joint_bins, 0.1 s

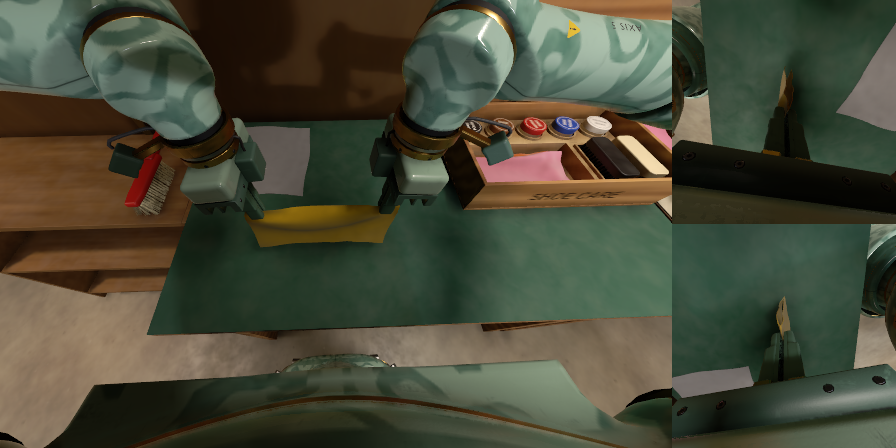R joints 109 36 -82 127 -118 110 -34, 407 -93 904, -2 10 -99, -100 0 2, 2. L joints 128 39 -103 129 -101 90 -30, 406 114 904, -1 -10 -100, 100 0 -1, 2. Torso joints 184. Base. Head -3 60. Camera 206 -3 1198, 50 -2 -87, -5 -100 0

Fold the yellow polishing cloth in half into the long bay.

129 140 127 130 129 128 118 0 127 116 129 120 129 126 133 0 128 128 128 128 128 128
